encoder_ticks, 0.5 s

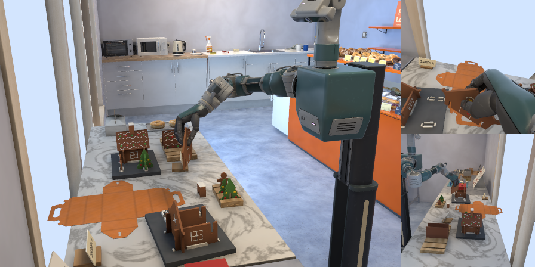R joints 70 61 -70 134 44 -72 95, 494 -92 229, 17 41 -90, 97 -22 9, 1, tips 15 39 124, 21 56 126, 4 53 125, -12 50 122, -27 51 109. Torso joints 748. Base. Camera 691 1115 630, -19 -94 -29, -98 21 -2
2848,2739,1252,3576,2546,1230,3132,1,15,39,124,21,56,126,4,53,125,-12,50,122,-27,51,109,748,0,0,2048

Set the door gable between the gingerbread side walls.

2849,2535,1195,3511,2489,1242,3102,0,14,55,118,21,46,122,4,49,124,-12,46,120,-27,51,109,748,0,0,2048
